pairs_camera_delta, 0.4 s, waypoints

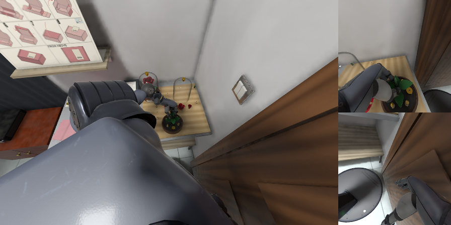R 183 474 570, -34 68 65, 60 -38 71, 96, tips 15 -12 123, 21 106 124, 4 106 125, -13 107 122, -28 104 102. L 20 26 698, 13 83 54, -94 27 -19, 2, tips 15 -35 124, 15 -61 126, 7 -44 68, -10 -41 60, -22 -41 55. Base. Head 51 60. Camera 1537, 0 -50 -87

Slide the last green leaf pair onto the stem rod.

R: position x=+0 y=+0 z=+0 | L: position x=+0 y=+0 z=+0 rotation rx=+0.0 ry=+0.0 rz=-0.1 grip=+5 thumb thumb_x=+0 thumb_y=+4 thumb_z=+0 index index_x=-1 index_y=-4 index_z=+0 middle middle_x=+0 middle_y=+0 middle_z=+0 ring ring_x=+0 ring_y=+0 ring_z=+0 little little_x=+0 little_y=+0 little_z=+0 | base forward=+0 left=+0 turn_left=+0.0 | head pan=-0.1 tilt=+0.0
